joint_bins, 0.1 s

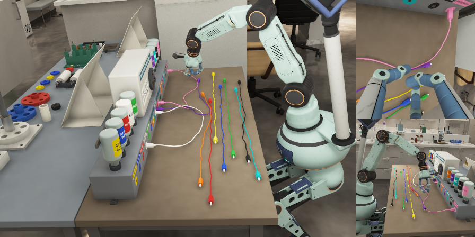R joints 46 9 99 -20 44 112, 344 -440 94, -4 -51 -86, -79 -51 34, 17, tips 0 -19 147, -10 -6 127, -16 10 147. Torso joints 12. Base. Camera 819 1266 767, -19 -86 -47, -96 26 -9

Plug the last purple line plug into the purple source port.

130 130 127 124 129 143 31 128 128 128 128 128 128 128 128 128 128 128 128 128
